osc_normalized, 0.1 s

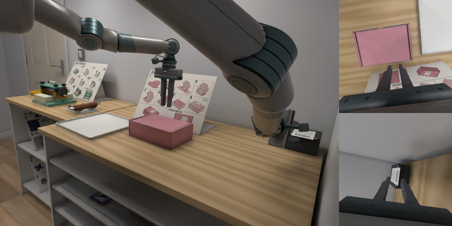R 817 -559 100, 92 -25 -30, -31 1 -95, 39. L 726 -17 135, -5 1 -100, 3 100 0, 26. Base. Camera -125 -638 375, 79 56 -26, 58 -81 4

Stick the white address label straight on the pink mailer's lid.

[0.006, -0.008, -0.008, 0.000, 0.000, 0.000, 0.39, 0.000, 0.000, 0.000, 0.000, 0.000, 0.000, 0.60, 0.000, 0.000, 0.000]
